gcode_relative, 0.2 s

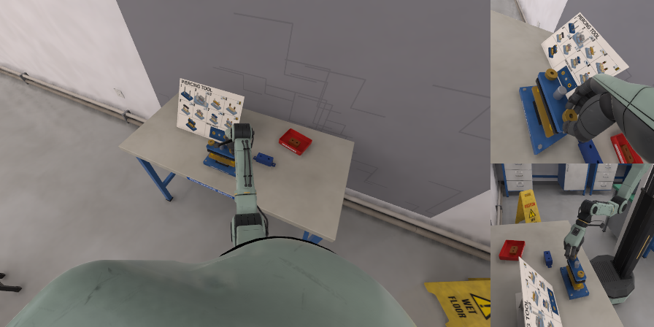R 616 401 960, 0 0 -100, 73 68 0, 24, tips 19 34 148, 31 76 149, 8 78 150, -14 52 68. Base. Camera 94 36 1713, 51 29 -81, 49 -87 0

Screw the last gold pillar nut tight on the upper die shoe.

G91 G1 X0.0 Y0.0 Z0.0 A-0.1 B-0.1 C-12.6 S8.7
